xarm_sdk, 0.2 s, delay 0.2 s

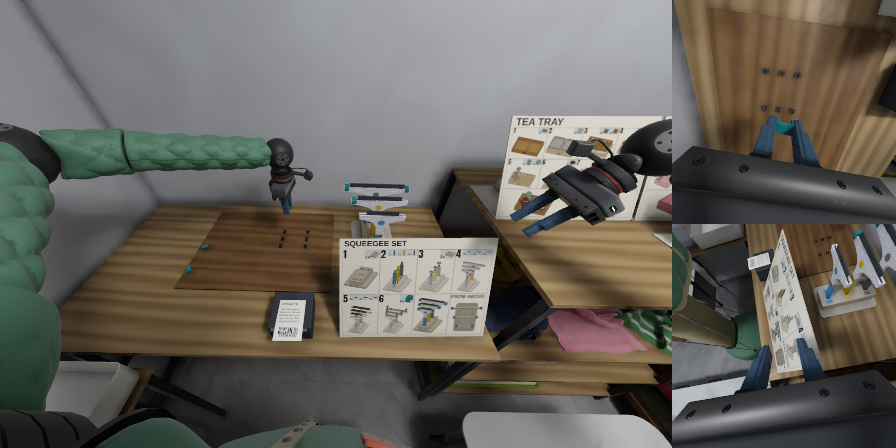R 532 -350 375, -5 62 -79, 100 9 0, 36. L 753 249 187, 0 2 -100, -100 4 0, 22. Base. Camera 144 7 695, 73 8 -68, 11 -99 0
right.set_servo_cartesian([531.6, -349.9, 375.2, -179.9, -38.1, 94.9])
right.set_gripper_position(276)
left.set_servo_cartesian([753.4, 248.8, 186.9, -180.0, 1.1, -92.3])
left.set_gripper_position(172)
base.move(0.0, 0.0, 0.0)

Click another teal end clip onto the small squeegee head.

right.set_servo_cartesian([531.7, -349.8, 375.3, -179.9, -38.0, 94.9])
left.set_servo_cartesian([733.7, 135.1, 225.0, -179.9, 1.4, -88.9])
left.set_gripper_position(2)
base.move(0.1, 0.0, 0.0)
